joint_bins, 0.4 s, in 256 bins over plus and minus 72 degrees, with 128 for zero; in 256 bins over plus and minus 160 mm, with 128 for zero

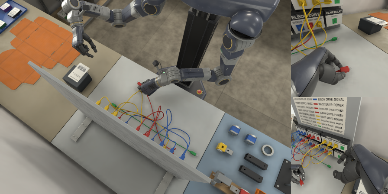R joints 79 52 -36 91 95 -101 -5, 415 -364 272, -1 62 -79, 96 23 17, 12, tips 15 28 124, 15 66 125, 7 44 75, -9 40 66, -22 40 59. L joints 52 4 -99 105 9 -54 46, 349 -132 36, -15 -58 -80, -97 24 0, 4, tips 15 -33 125, 16 -59 126, 7 -44 68, -9 -40 61, -21 -40 55. Torso joints 529. Base. Camera 738 181 1056, -31 -23 -92, -54 84 -3

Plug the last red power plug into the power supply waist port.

128 128 128 128 128 128 128 34 128 128 128 128 128 128 128 128 128 128 128 128 128 128 128 128 127 129 129 128 127 127 0 128 127 127 129 128 128 128 128 125 128 127 127 128 127 126 128 128 128 128
